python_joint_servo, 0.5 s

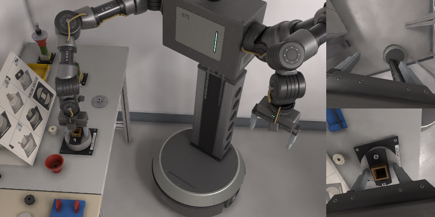R joints 90 27 -123 78 -58 7 -71, 581 -291 62, 0 0 -100, -54 84 0, 68. L joints -12 141 17 110 -66 45 134, 416 445 464, 0 0 -100, 0 -100 0, 110. Torso joints 820. Camera 1184 621 1413, -52 -39 -76, -60 80 0
right.servo_j([1.569, 0.480, -2.147, 1.353, -1.005, 0.118, -1.239])
right.gripper.move(0.068)
left.servo_j([-0.215, 2.468, 0.292, 1.926, -1.145, 0.783, 2.345])
left.gripper.move(0.110)
torso.move(0.820)

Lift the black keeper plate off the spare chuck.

right.servo_j([1.569, 0.478, -2.149, 1.350, -1.004, 0.120, -1.248])
right.gripper.move(0.038)
